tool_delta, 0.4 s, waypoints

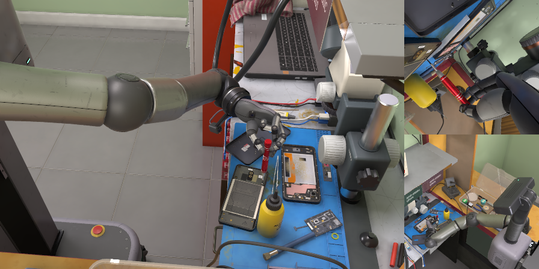R 123 539 506, -2 2 -100, 100 3 -2, 5, tips 11 30 104, 20 48 106, 4 48 106, -9 36 46. Camera 654, 0 70 71, 100 0 0

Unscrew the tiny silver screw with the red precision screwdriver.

R503498501472500499495t504516494i499491497m500492496r500500500
